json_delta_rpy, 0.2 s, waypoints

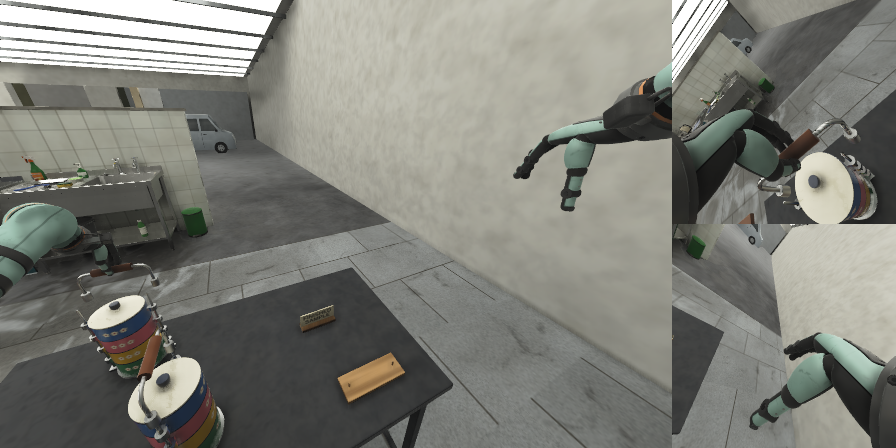R 471 -270 599, 21 2 -98, 97 9 21, 81, tips 13 -10 103, 18 89 104, 3 90 105. L 521 645 341, 3 -1 -100, -85 -53 -2, 14, tips 11 -24 104, 20 -50 106, 5 -51 105. Base. Camera 103 11 695, 90 10 -43, 10 -99 0

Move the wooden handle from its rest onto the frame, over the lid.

{"right": {"position": {"x": 0.1, "y": -0.4, "z": -0.1}, "rotation": {"roll": 0.1, "pitch": -0.3, "yaw": 0.0}, "thumb": {"thumb_x": -0.2, "thumb_y": 0.1, "thumb_z": 0.0}, "index": {"index_x": 0.0, "index_y": -0.1, "index_z": 0.0}, "middle": {"middle_x": 0.0, "middle_y": -0.1, "middle_z": 0.0}}, "left": {"position": {"x": -16.9, "y": 30.3, "z": -12.5}, "rotation": {"roll": 0.2, "pitch": 0.1, "yaw": 0.1}, "grip": 0.00, "thumb": {"thumb_x": 2.1, "thumb_y": -21.0, "thumb_z": -7.0}, "index": {"index_x": -1.4, "index_y": 10.6, "index_z": -4.2}, "middle": {"middle_x": 0.0, "middle_y": 10.0, "middle_z": -5.0}}, "base": {"forward": -0.1, "left": -0.2, "turn_left": 0.0}}
